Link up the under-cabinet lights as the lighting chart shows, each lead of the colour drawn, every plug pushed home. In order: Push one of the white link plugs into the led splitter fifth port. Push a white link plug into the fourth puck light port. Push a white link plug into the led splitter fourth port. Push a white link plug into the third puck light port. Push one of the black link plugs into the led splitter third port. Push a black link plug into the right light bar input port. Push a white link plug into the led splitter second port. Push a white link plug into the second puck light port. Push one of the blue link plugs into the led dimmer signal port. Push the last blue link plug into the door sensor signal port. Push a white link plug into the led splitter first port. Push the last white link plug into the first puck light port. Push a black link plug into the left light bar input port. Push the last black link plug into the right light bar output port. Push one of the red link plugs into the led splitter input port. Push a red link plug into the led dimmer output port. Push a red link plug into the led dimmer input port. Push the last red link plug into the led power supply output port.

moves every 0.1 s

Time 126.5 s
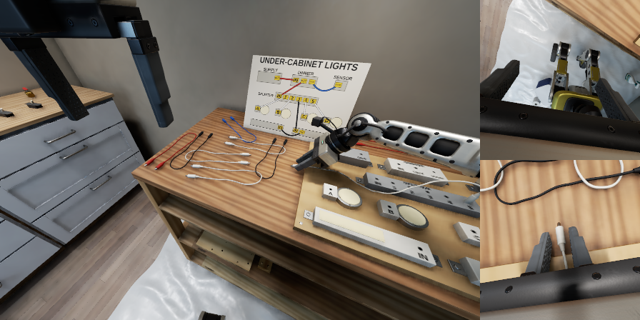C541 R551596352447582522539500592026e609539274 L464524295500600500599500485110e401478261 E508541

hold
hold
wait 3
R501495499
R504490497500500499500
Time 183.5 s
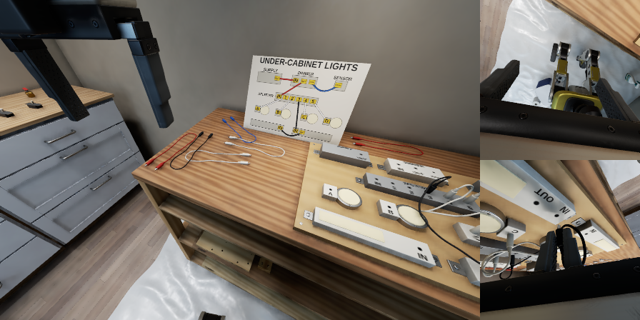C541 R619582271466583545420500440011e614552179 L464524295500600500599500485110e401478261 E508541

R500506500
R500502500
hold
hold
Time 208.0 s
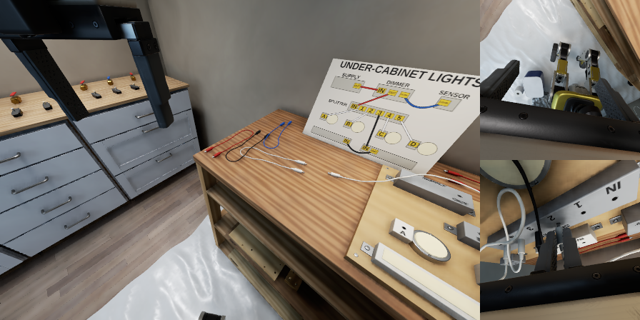C541 R649585274552581526455500589010e623529189 L464524295500600500599500485110e401478261 E508541

R499511499
R499512499
R499512499
hold
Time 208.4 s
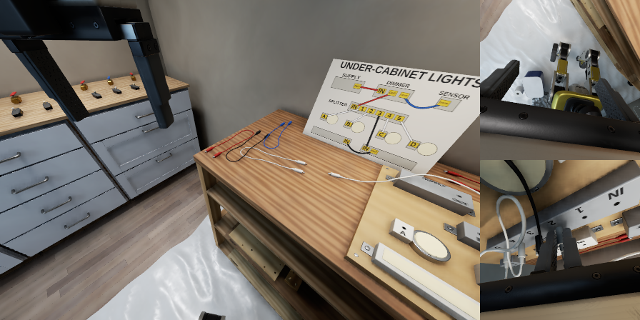C541 R649587274553580527455499589010e623529189 L464524295500600500599500485110e401478261 E508541

R499508499
hold
hold
R499504499
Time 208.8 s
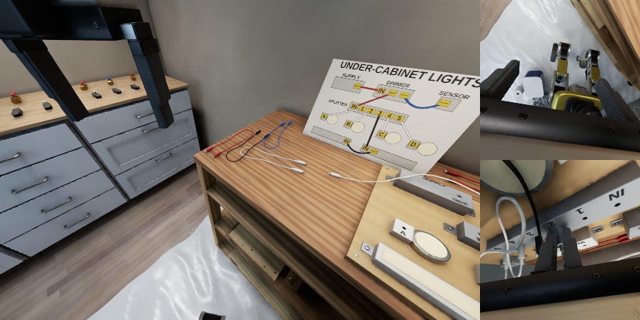C541 R650587274553580527455499589010e623528189 L464524295500600500599500485110e401478261 E508541

R499501500498500502516
hold
R500500500
hold
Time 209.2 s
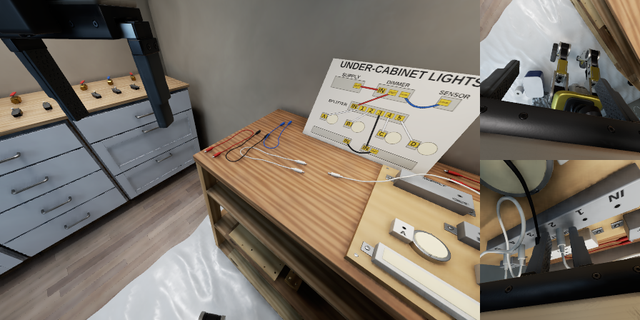C541 R649587274552581526455500589026e623528189 L464524295500600500599500485110e401478261 E508541

hold
hold
R498496499e499503496
R496491498
R493484497
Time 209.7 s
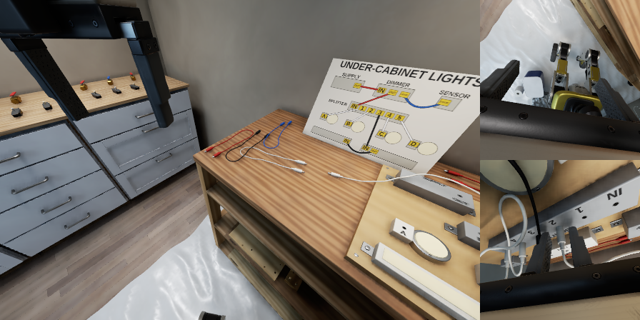C541 R648585274552581526455500589026e623529188 L464524295500600500599500485110e401478261 E508541

R490477496
R485473496499501502500
R479474497498502504500
R468479503496506509500
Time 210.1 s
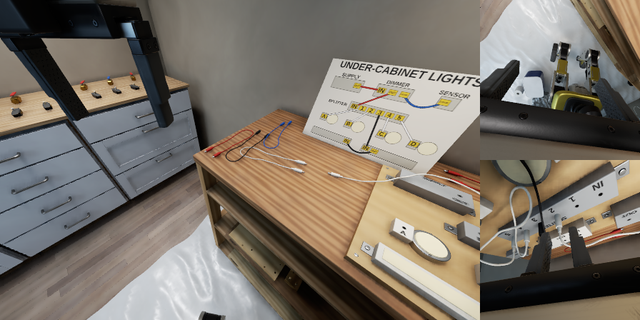C541 R642574272550583524456500590026e622529187 L464524295500600500599500485110e401478261 E508541

R458485509494509514500
R449491517493512519500
R443496523493515523500
R442499530493515525500
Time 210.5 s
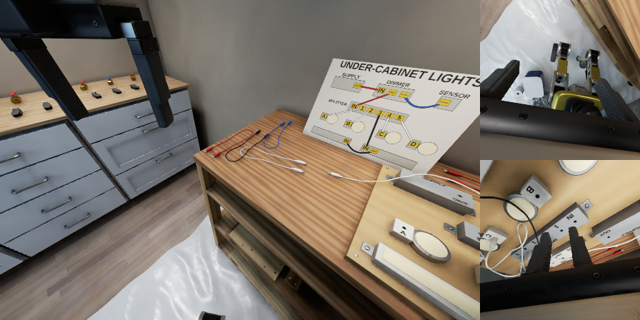C541 R621570278529595510472499596026e629530206 L464524295500600500599500485110e401478261 E508541

R443501535494515526500
R445504540496515526500e501501555
R448505543497516526500e497500548 Le499498501
R452507547499516526500
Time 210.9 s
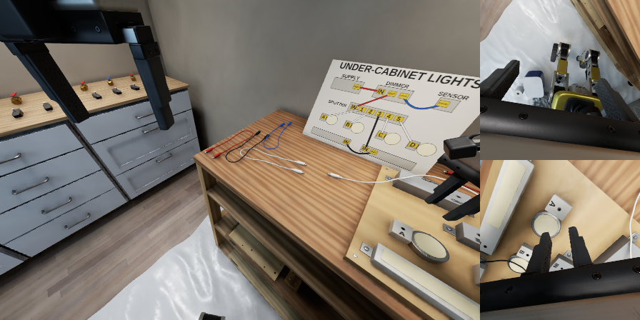C541 R598572295493600500495500600026e630532230 L464525295500600500599500485110e401478261 E508541

R456508550501515526500
R461510553503515526500
R467512556504516526500
R478516556506516526500
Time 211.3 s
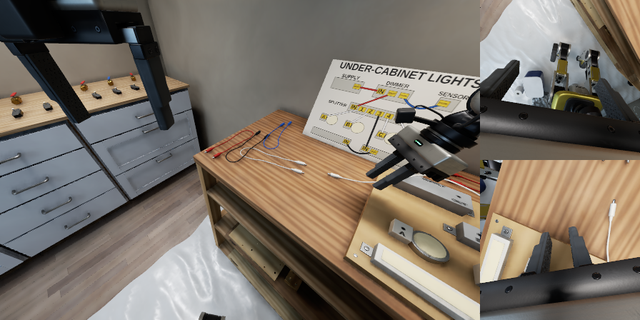C541 R581575317457590507517501598026e627536245 L464525295500600500599500485110e401478261 E508541

R491519554507516525500e494515514
R507521545509515524500e496518507
R521521535510515521500e498521499
R527522521508512516500e500517493
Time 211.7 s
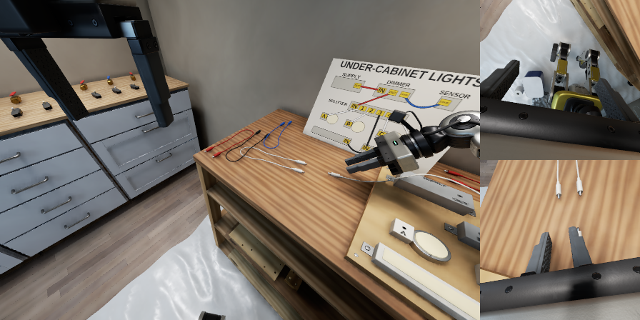C541 R581583336432568527538501593026e625544249 L464524295500600500599500485110e401478261 E508541

R525522511506509511500
R516517505504505506500
R507511501502502502500
R501506500501501500500
